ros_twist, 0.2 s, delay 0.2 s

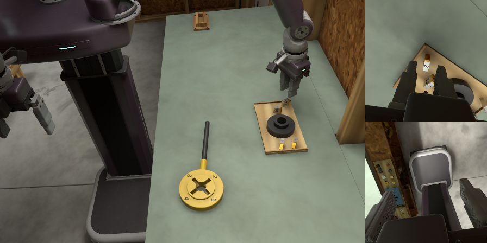R 349 4 282, 0 0 -100, 0 -100 0, 94. L 62 664 74, 0 1 -100, 91 42 0, 28. Base. Camera 829 396 757, -70 -7 -71, 1 99 -11

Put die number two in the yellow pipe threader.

right_twist: {linear: {x: 0.000, y: 0.000, z: 0.000}, angular: {x: 0.00, y: 0.00, z: 0.00}}
right_gripper: {position: 0.094}
left_twist: {linear: {x: 0.005, y: -0.004, z: -0.062}, angular: {x: 0.00, y: 0.00, z: 0.00}}
left_gripper: {position: 0.028}
cmd_vel: {linear: {x: 0.000, y: 0.000}, angular: {z: 0.00}}
